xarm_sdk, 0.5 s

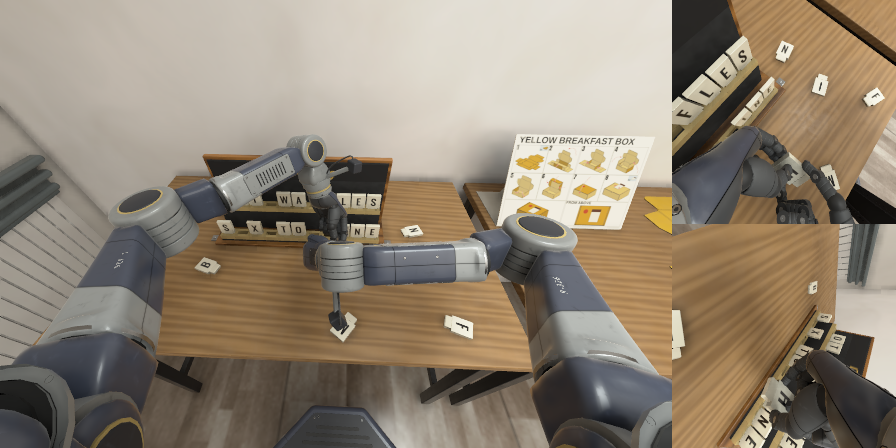R 469 23 931, 64 -40 -65, 24 91 -33, 23, tips 13 21 124, 15 73 125, 6 45 64, -10 43 56, -22 42 51. L 491 22 944, -76 -4 -65, -61 40 68, 4, tips 18 -50 120, 21 -69 126, 4 -69 125, -10 -40 67, -21 -39 59. Base. Camera 115 4 1418, 69 3 -72, 4 -100 0
right.set_servo_cartesian([468.6, 23.5, 930.7, -153.3, 43.2, -175.6])
right.set_gripper_position(208)
right.move_thumb(13.4, 20.6, 124.4)
right.move_index(15.3, 73.2, 125.4)
right.move_middle(6.3, 44.9, 63.6)
right.move_ring(-10.2, 43.0, 56.4)
right.move_little(-22.0, 42.1, 51.5)
left.set_servo_cartesian([491.5, 21.9, 943.7, 133.6, -19.1, -104.6])
left.set_gripper_position(40)
left.move_thumb(18.0, -49.6, 120.4)
left.move_index(20.9, -68.8, 125.6)
left.move_middle(4.5, -69.4, 125.4)
left.move_ring(-9.8, -40.3, 66.5)
left.move_little(-20.9, -39.0, 59.3)
base.move(0.0, 0.0, 0.0)

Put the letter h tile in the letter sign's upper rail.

right.set_servo_cartesian([468.0, 23.7, 932.1, -153.3, 43.2, -175.6])
right.set_gripper_position(223)
right.move_thumb(13.6, 19.1, 124.5)
right.move_index(15.4, 75.1, 125.4)
right.move_middle(6.3, 44.7, 63.1)
right.move_ring(-10.6, 42.3, 56.0)
right.move_little(-21.6, 42.1, 51.7)
left.set_servo_cartesian([491.2, 21.8, 945.3, 133.6, -19.1, -104.5])
left.set_gripper_position(0)
left.move_thumb(18.2, -68.6, 109.7)
left.move_index(20.3, -56.8, 122.9)
left.move_middle(4.5, -60.3, 123.4)
left.move_ring(-9.6, -40.6, 66.2)
left.move_little(-20.6, -39.0, 59.2)
base.move(0.0, -0.1, 0.0)
